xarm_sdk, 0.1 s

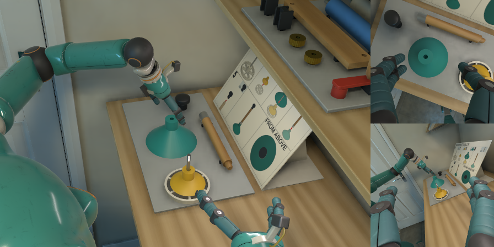R 358 -239 304, 49 87 -10, 81 -49 -32, 126, tips 0 -75 146, 12 74 147, -12 74 147. L 553 215 151, 41 -1 -91, -9 -100 -3, 97, tips 0 58 146, 12 -57 147, -12 -56 147. Base. Camera -92 -597 944, 51 59 -63, 77 -63 3
right.set_servo_cartesian([357.7, -238.6, 303.9, -107.7, -70.2, -12.5])
right.set_gripper_position(850)
right.move_thumb(0.0, -74.9, 145.6)
right.move_index(11.5, 73.6, 146.7)
right.move_middle(-11.5, 73.6, 146.7)
left.set_servo_cartesian([552.8, 215.4, 151.3, -178.1, -24.4, -5.8])
left.set_gripper_position(653)
left.move_thumb(0.0, 57.6, 145.8)
left.move_index(11.5, -56.5, 146.9)
left.move_middle(-11.5, -56.3, 146.7)
base.move(0.0, 0.0, 0.0)

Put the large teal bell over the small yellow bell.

right.set_servo_cartesian([357.6, -238.8, 304.0, -107.7, -70.2, -12.5])
left.set_servo_cartesian([563.1, 230.7, 150.0, -178.6, -24.6, -2.1])
left.set_gripper_position(658)
left.move_thumb(0.0, 57.9, 145.7)
left.move_index(11.5, -56.9, 146.9)
left.move_middle(-11.5, -56.7, 146.7)
base.move(0.0, 0.2, 0.0)
